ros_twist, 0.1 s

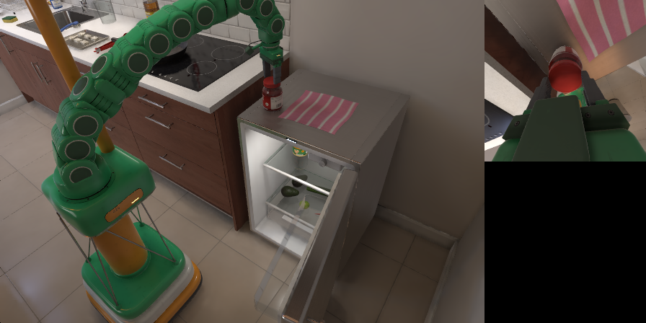R 320 741 993, 0 2 -100, 92 -38 0, 61. Camera 995 -222 1601, -51 55 -67, 78 62 -9

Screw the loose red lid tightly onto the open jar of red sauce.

twist: {linear: {x: 0.006, y: 0.011, z: -0.006}, angular: {x: 0.55, y: -0.22, z: 0.01}}
gripper: {position: 0.094}
